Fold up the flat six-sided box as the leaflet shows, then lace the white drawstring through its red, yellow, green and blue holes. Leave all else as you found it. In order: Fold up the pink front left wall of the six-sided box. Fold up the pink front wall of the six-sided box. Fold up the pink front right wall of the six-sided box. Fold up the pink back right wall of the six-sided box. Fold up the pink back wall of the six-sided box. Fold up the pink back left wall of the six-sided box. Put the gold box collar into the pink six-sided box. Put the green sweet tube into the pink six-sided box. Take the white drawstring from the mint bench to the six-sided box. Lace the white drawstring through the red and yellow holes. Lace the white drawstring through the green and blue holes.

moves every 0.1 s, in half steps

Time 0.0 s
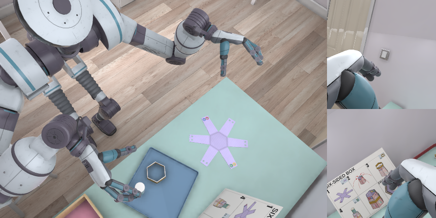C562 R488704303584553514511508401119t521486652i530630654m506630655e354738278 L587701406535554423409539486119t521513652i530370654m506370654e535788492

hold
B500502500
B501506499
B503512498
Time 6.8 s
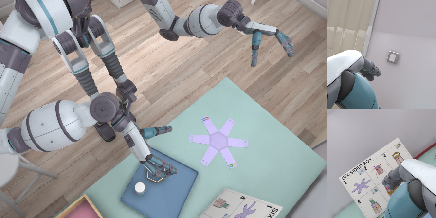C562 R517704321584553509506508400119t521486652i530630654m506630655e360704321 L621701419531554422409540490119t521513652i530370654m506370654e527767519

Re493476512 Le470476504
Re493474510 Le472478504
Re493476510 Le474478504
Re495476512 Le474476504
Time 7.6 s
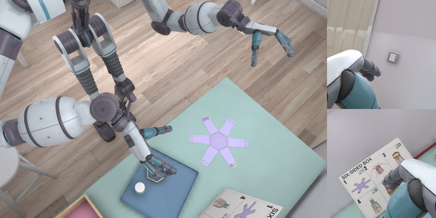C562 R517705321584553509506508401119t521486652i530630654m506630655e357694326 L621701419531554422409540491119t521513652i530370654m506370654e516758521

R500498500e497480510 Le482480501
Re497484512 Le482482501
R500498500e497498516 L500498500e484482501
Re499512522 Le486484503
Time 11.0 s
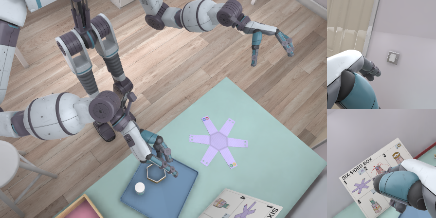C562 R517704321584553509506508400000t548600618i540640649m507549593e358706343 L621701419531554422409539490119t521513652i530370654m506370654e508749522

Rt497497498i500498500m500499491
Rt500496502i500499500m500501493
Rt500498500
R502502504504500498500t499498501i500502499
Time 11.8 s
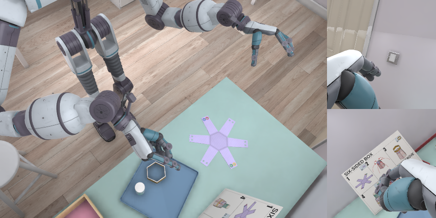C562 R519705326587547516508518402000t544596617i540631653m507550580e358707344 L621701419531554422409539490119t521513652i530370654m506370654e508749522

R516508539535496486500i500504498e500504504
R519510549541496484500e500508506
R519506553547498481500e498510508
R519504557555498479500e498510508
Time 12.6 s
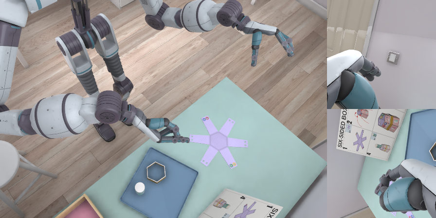C562 R527705349593497537524579444000t544595617i539631653m507550580e359713348 L621701419531554422409539491119t521513652i530370654m506370654e508749522

R513484553585502481500e499514514
R511488547593504482500e497516514
R509480542597504484500e499514514
R508484534601504486500e499514514
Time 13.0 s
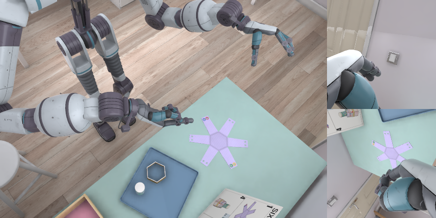C562 R530699359591465520535593503000t544595617i539631653m507550580e359716352 L621701419531554422409540490119t521513652i530370654m506370654e508748522

R506484526605506488500e499516516
R505488518608506490500e499516516
R505492510610504491500e499516518
R504498502612504493500e499516518
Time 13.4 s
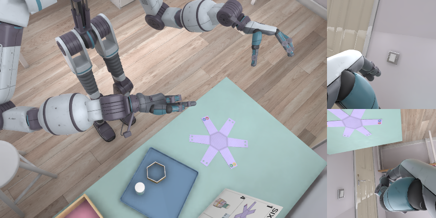C562 R531696362588457482543561567000t544595617i539631653m507550580e359720356 L621701419531554422409539490119t521513652i530370654m506370654e508748522

R502504498612506495500e499516520
R502514494612506497500e499520522
R501518490610506497500
R501528490610506499500
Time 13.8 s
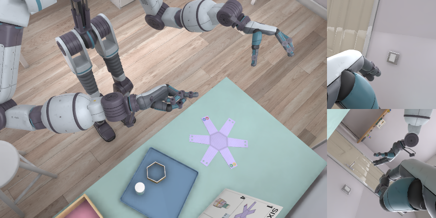C562 R531699359586480454547500588000t544595617i539631653m507550580e359723359 L621701419531554422409539490119t521513652i530370654m506370654e508749522

R501532490608506500500
R501538488604506498500
R500546492602508498500
R498548494596510500500
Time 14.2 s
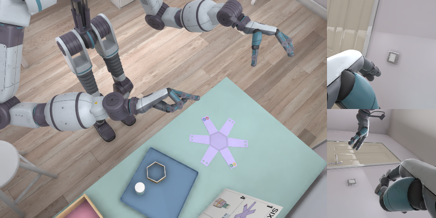C562 R531710356584525452551432552000t544595617i539631653m507550580e359728365 L621701419531554422409539491119t521513652i530370654m506370654e508749522

R498548498592510500500
R496554500586510501500e497516524
R496554502580510501500e497514520
R496550504574512502500e499512518
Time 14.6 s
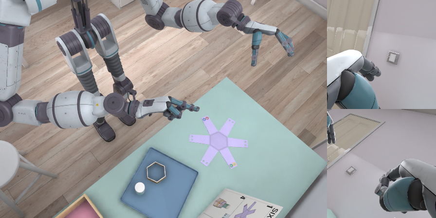C562 R530722357581552472553415497000t544595617i539631653m507550580e358730369 L621701419531554422409540490119t521513652i530370654m506370654e508748522

R494550508568512502500e499512518
R494544508562510502500
R494542508554510503500
R494536508546510503500
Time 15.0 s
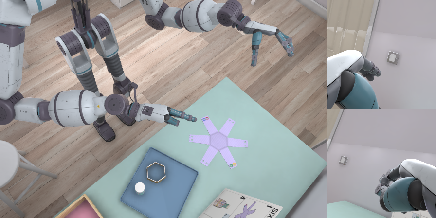C562 R529732360579561494552428455000t544595617i539631653m507550580e358733373 L621701419531554422409539490119t521513652i530370654m506370654e508749522

R495532510538508504500e500502506
R496524508532506504500
R498518506524506503500
R498514504516504501500
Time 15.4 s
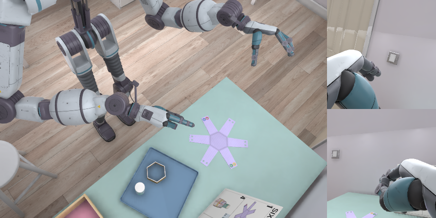C562 R528738362577563506551443436000t544595617i539631653m507550580e358734374 L621701419531554422409539490119t521513652i530370654m506370654e508748522

R498508502508502502500
hold
R500500500
R500500500500500500500
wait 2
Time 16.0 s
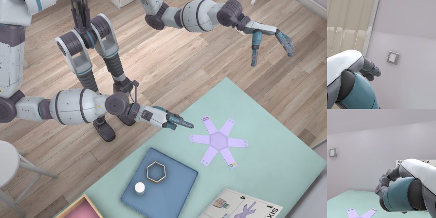C562 R528739362577563508551446433000t544595617i539631653m507550580e358734375 L621701419531554422409539490119t521513652i530370654m506370654e508748522

Li498500500m500510500
Li496500500m500537493
Li493500499m501564468
Li494500499m502561450
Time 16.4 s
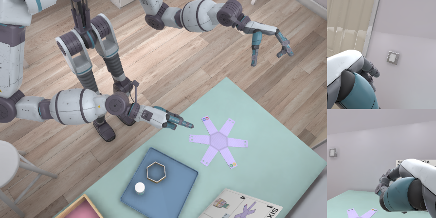C562 R528739362577563508551446433000t544595617i539631653m507550580e358734375 L621701419531554422409539490096t521514652i524371653m506424635e508748522

Lm503535449
hold
Lm501502489
Lm500501496
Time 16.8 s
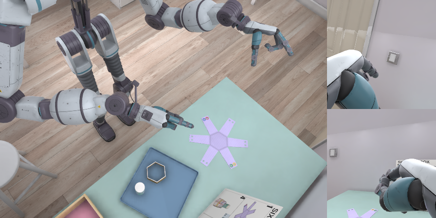C562 R528739362577563508551446433000t544595617i539631653m507550580e358734375 L621701419531554422409539490086t521514652i522371653m509445595e508748522

hold
hold
hold
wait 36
R512502499503498510500 L495520490508508500500t500498501i499506502
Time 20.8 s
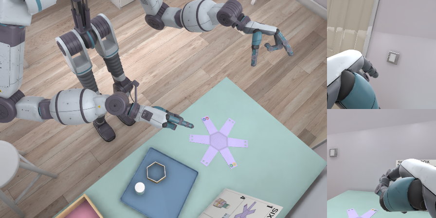C562 R528739362577564508551447433000t544595617i539631653m507550580e358734375 L621701419531554422409540491085t521514652i522371653m508446593e508748522

R522506497505494522500 L491540479518514497500t500495501i499508502
R530508494508492532500 L490556471524518497500i500508501
R532514492508490536500e560432394 L488564465526522498500t500493501i500506501
R534512494508490538500 L486564465528524498500i500505500
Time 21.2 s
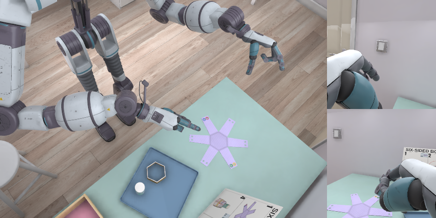C562 R534742362560578515565463434000t544595617i539631653m507550580e368724357 L618714413522567429410541511074t522508653i521380655m508446593e514745530

R532512494508490538500 L484564465530524496500t500495500i500505500
R534512496510488537500 L484564465528524496500t500493500i500504500
R534512494510488537500 L484564463528524498500t500493499i500505500
R536512492508490538500 L484564463528524498500t500494499i500505500
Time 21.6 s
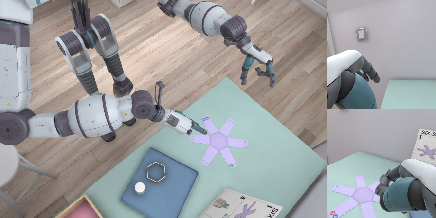C562 R540746361536590525577487438000t544595617i539631653m507550580e384713343 L614728405513580442415539535062t522499653i522387655m508446593e524739535

R536512494508490538500 L486564463528524496500t500493500i500505500
R536512496508490538500 L486566463528524496500t500496500i500505500
R536512496508490536500e593460478 L484564463530524498500t500495500i500505500
R536514496508490536500 L484564461530524498500t500496500i500505500
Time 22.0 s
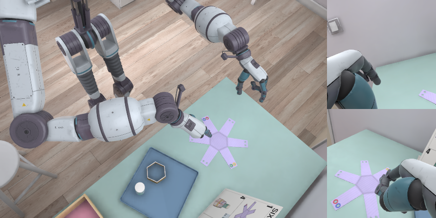C562 R546750361508594532582512444000t544595617i539631653m507550580e403705337 L611743398507591459423531556053t522493653i522394655m508446593e534733535

R536516494508490536500 L484564461528524498500t500495500i500505497
R536516496508490536500 L484566461528524496500t500494497i500505494
R536516496508490536500 L484564461528524496500t501492491i501505492
R536514496508490536500 L484562461528522498500t502490484i501504492
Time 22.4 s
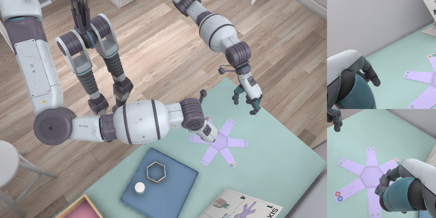C562 R553753360481590538579537452000t544595617i539631653m507550580e424699338 L607757390504598479436519574040t523483648i522401647m508446593e543728527

R536518496508490536500 L484564463528522498500t500496492i501504492
R530516496506492530500 L484554467524520497500t500497491i501504492
R524510499503494522500 L488540475518514497500t501497493i502504492
R512504499501496512500 L493522486508508500500t501496496i500501501
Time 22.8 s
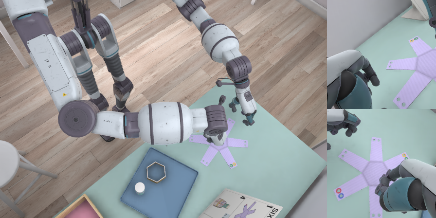C562 R558756360461582541572555458000t544595617i539631653m507550580e443694343 L604769384504600494445507584031t524477635i524407637m508446593e547727517

Lt501491497i501506501m500500497
L498498500500500500500t500499500i500500499m501500500
Lt500498501i501505496m500500499
Lt500495500i501507496m500500496
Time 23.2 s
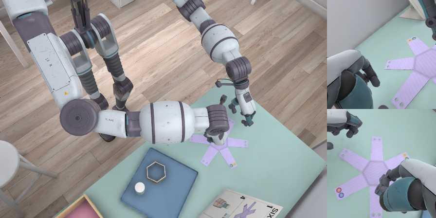C562 R558756360460583540572555458000t544595617i539631653m507550580e445693343 L604768384504600494446507584025t524474636i525410637m509446592e548726516

Lt500491498i501510496
Lt500503498i499496499m500500502
R502506500 Lt500507498i499492500m500500505
R506518500
